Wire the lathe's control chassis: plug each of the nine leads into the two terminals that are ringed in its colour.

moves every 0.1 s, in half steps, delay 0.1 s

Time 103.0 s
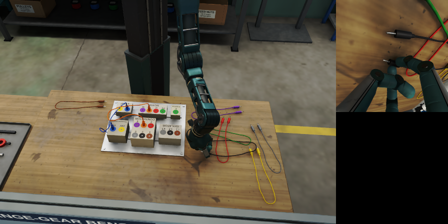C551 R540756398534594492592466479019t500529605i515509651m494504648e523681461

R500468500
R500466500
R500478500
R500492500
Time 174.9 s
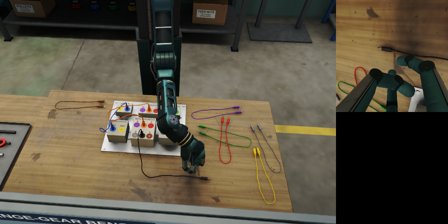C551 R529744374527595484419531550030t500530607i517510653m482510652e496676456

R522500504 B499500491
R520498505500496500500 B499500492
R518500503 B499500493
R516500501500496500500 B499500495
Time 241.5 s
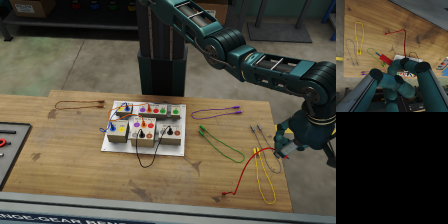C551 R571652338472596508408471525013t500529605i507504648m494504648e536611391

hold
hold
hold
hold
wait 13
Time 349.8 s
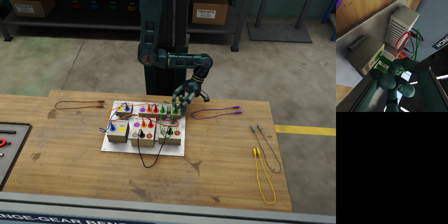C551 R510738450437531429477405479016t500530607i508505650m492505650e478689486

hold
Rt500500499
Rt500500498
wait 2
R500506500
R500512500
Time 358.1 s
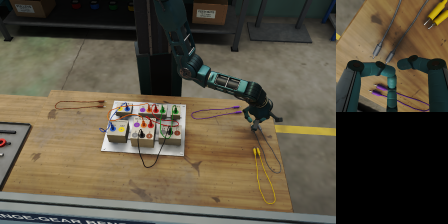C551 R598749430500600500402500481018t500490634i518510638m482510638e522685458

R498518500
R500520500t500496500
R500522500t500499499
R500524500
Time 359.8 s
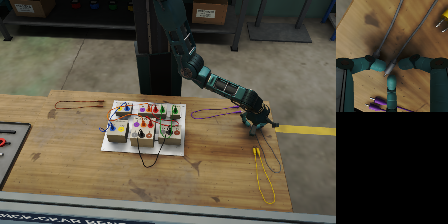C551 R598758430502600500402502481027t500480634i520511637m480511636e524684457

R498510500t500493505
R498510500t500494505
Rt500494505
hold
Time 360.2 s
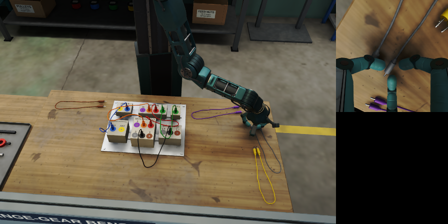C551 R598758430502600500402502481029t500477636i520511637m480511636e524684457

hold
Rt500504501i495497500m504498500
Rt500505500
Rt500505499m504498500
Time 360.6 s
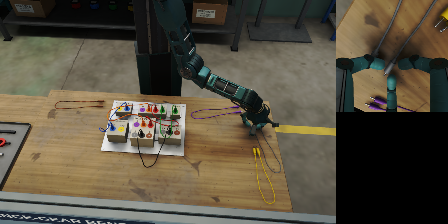C551 R598758430502600500402502482025t500479637i518510637m482510636e524684457

Rt500504500i495497500m504498500
Ri495497500m504498500
Rt500503501i495497500m504498500
Rt500499500i498499498m501499499
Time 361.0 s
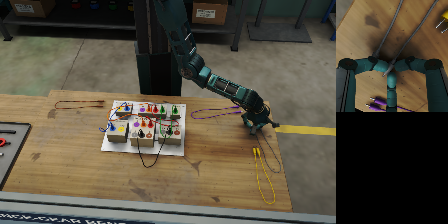C551 R599758430502600500402502481014t500484636i512507637m486508637e524684457

Rt500501499i497498497m504498497
Rt500504497i495497495m506496495
Rt500505497i494496495m506496495
hold
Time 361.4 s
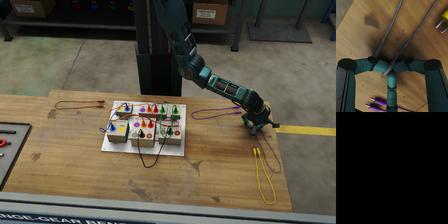C551 R598758430502600500402502482013t500483636i511506636m488507635e524684457

Rm505497496
Ri496497497m504497497
hold
Ri498498498m503497498
R496500502t500506496i498498498m503497498
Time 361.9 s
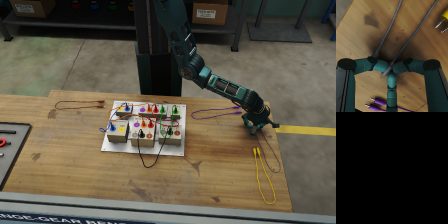C551 R598758430502600500402502482011t500483636i509505635m488507634e524684457

R496488502i498497499m503496498
R496464500496496504500i498497499m503496499
R492438499488490505500t500507495i498497499m503496498
R478422502476480508500i499497498m502496498
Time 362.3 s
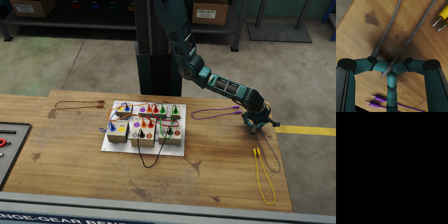C551 R598755430500600499402500481011t500483636i509505635m488507635e523685458

R464418502465466510500i499497498m502496497
R456420501457456517500i499497498m502495497
R454424501453448521500i499497499m502495498
R450430497454442525500i499497499m502495498
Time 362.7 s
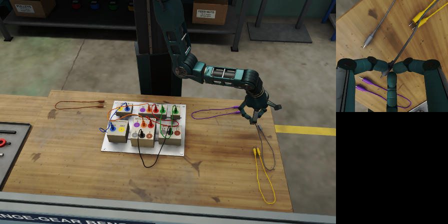C551 R591738430496597476409487461011t500483636i509505635m488507635e517687463

R443440494454438527500i500497499m502495498
R437454488456436529500t500508494i500497499m502495498
R433470485462436533500i500497499m502495498
R430488479466436534500i500497499m501495498
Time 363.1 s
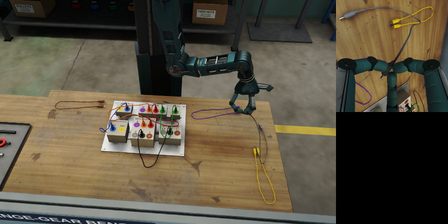C551 R580725428498582443437455436011t500483636i509505635m488507635e509689468

R430502475470434536500i500497500m501495498
R430512473475432538500i501497500m501495498
R434520470481432539500i501497500m501495498
R436526470485432541500t500505499i494497496m507496496
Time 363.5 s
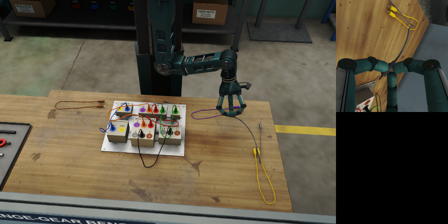C551 R565724422511569428485430430009t500485634i509505635m488507636e496690472

R438530470489432543500
R440532470495432544500t500496505i500500502m498501503
R442536470501432546500t500501504i498499503m501500504
R442538468507434546500
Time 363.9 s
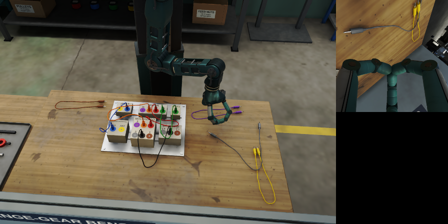C551 R552730415526569432540428443001t500489634i507504634m492505633e488689477

R460528477508454532500t500504501i497498500m503498501
R485512489505480514500t500505500m505497500
Rt500501499m502499498
Rt500503498i495497497m504497497
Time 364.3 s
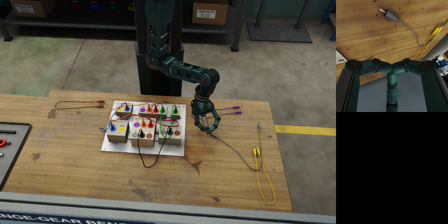C551 R544736411530578445571443458000t500491637i506504638m492504638e489689478

R500500500500500500500i495497496
Rt500497499i501501498m499501498
Rt500485501i513508499m488507499
Rt500480499i521512499m481511499
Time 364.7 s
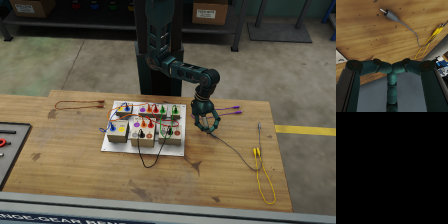C551 R544736411530578445571443459000t500491637i506504637m492505637e489689478

Rt500481500i519511500m482510500
hold
hold
hold
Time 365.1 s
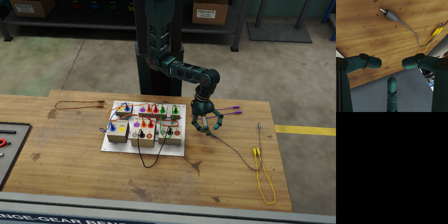C551 R544736411530578445571443459045t500469637i526515637m474515636e489689478

R500494500
R500474500496500498500
R500450500492500495500
R498438502485500489500
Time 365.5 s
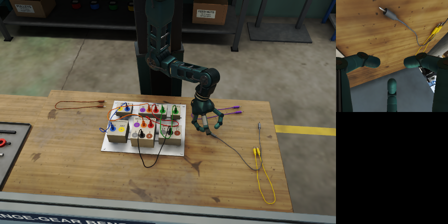C551 R544733411530577444571442459048t500467637i528516637m472516636e489689478

R498440502481500485500
R498462502485500489500
hold
hold
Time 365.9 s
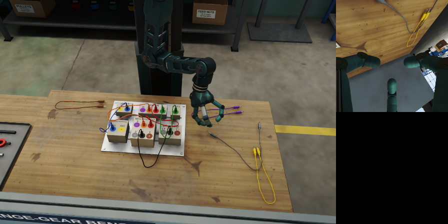C551 R544722411536568436566433466048t500468637i528516637m472516636e485688481

hold
hold
Rt500504504i492495504m508495504
Rt500512507
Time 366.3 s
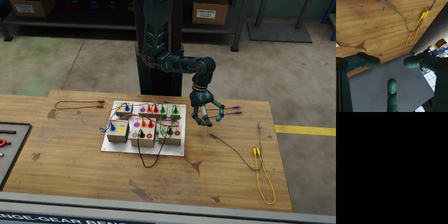C551 R544722411536568436565432466048t500468637i528516637m472516636e484688481

Rt500513506i492495504m508495504
Rt500522495i492495503m508495503
Rt500525487i492495502m508495502
Rt500524486i491495502m509495502
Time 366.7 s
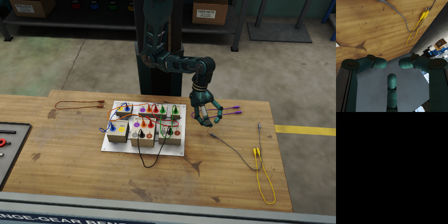C551 R544722411536567436565432466024t500484642i519511642m481511642e484688481

Rt500522483i492495502m508495502
Rt500519484i495497503m505497503
Rt500517484i500500504m501500504
Rt500515485i503502505m497502505
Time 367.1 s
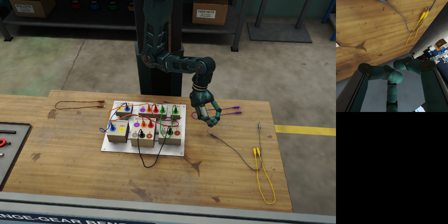C551 R544722411536567436565432466008t500514621i510506645m490506645e484688481

Rt500510490i505503505m495503505
Ri504502504m496502504
R500500500502502498500
R502506504506510494500
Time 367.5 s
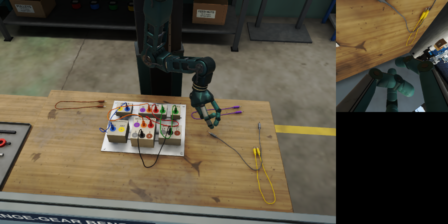C551 R544722411536568436565432466025t500529607i514508651m486508651e484688481

R507514510511520489500
R509522513521536483500
R511526515528550476500
R517524511532560472500
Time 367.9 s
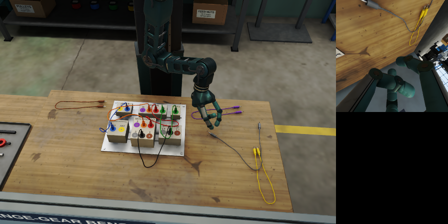C551 R545725413532570437554431451027t500530606i516509652m485509652e486689480

R521522507534564472500
R520518503538566473500
R518518501540566475500
R516520501543564479500
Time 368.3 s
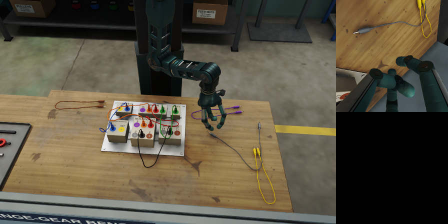C551 R548730415519580443511441420027t500530606i516509652m485509652e492690476

R514524505545562485500
R509526509551562490500
R505528514554558494500
R499534518554552500500
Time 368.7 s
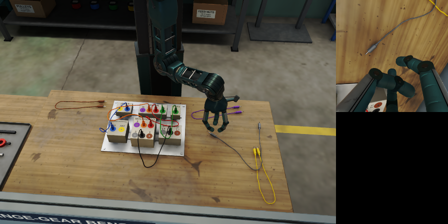C551 R551735417507594467465471411027t500530606i515509652m485509652e499690469

R493540521552542504500
R493542517534524504500
R495542510
R498528506
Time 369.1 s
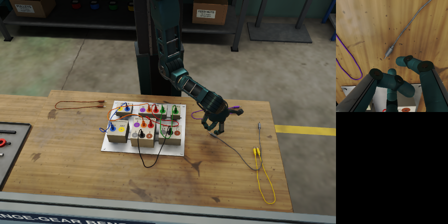C551 R550743421500600499440499420027t500530606i515509652m485509652e503689462

hold
R500500500500500500500
hold
Rt500489511i502501492m498501492
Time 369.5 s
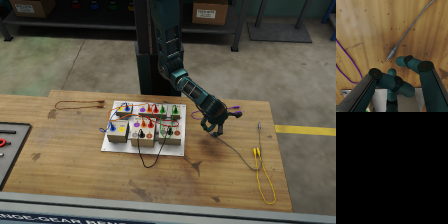C551 R550747422500600500440500420027t500530606i515509652m485509652e503689463

R502504498500502500500t500463526i504502484m495503484
R502508498500504500500t500454528
R502512500500504500500t500466517
R502514500500504500500t500479507
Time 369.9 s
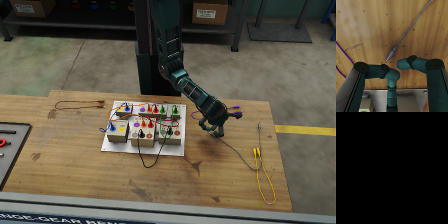C551 R550747422500600500438500421012t500498631i517510638m483510638e503689463

R502516498500504500500
R504518496t500496500
R504520498500502500500t500499499
R502522500
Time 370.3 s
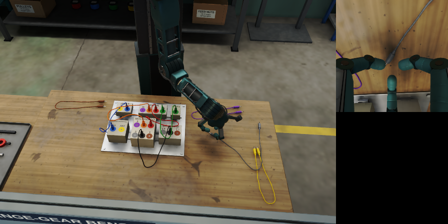C551 R550751421500600500436500423029t500477637i519511636m480512636e503689462

R500524500
R500522500
R500520500
R500520498
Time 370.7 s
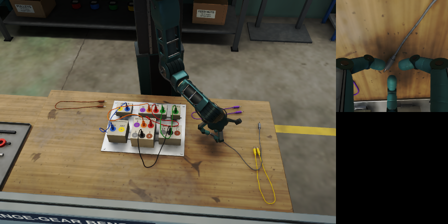C551 R551756421500600501436500423029t500477636i519511636m480512636e503689462

R500518500
R500514500
R502508500
R500504500
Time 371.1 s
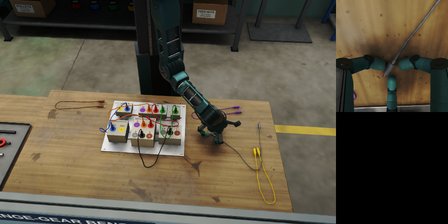C551 R551759421500600500436500423029t500477636i519511636m480512636e504689461

hold
Ri501501501
Rm500500501
hold
Rt500502501i498499501m502499501
Rt500505500i496498500m504498500
hold
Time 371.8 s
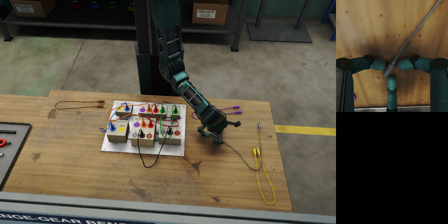C551 R551759421500600500436500423027t500479636i518511636m481511636e504689461

Rt500504500i496498500m504498500
Rt500503500i496498500m504498500
Rt500503500m504498500
Rt500499499i499500499m501500499
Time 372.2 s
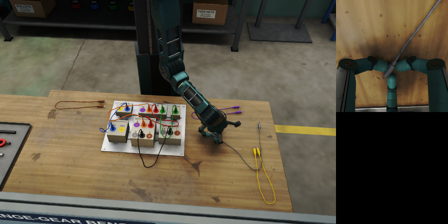C551 R551760421500600500436500423017t500483636i514508636m485509636e504689461

Rt500501498i497498497m503498497
Rt500504497i494496496m506497496
R500502500i494496496
Rt500504499i497498499m502499500
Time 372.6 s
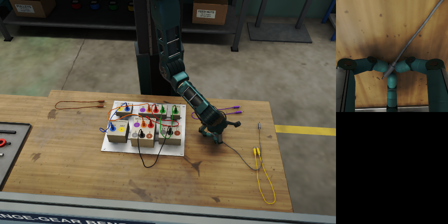C551 R551760421500600500436500423013t500483635i512507635m488507634e504689461

Ri497498499
Rt500504498i496497498m501499499
Rt500505497i495496496m503498498
Ri495496496m503498498
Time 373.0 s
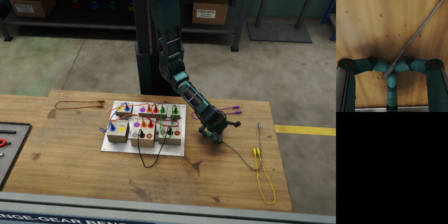C551 R551760421500600500436500423013t500483635i512507635m488507634e504689461

R500500500i495496497
R500488500i496496497m502498499
R500474500498498500500t500504498i497497498m501498500
R498454496494494500500i498497498m500499500
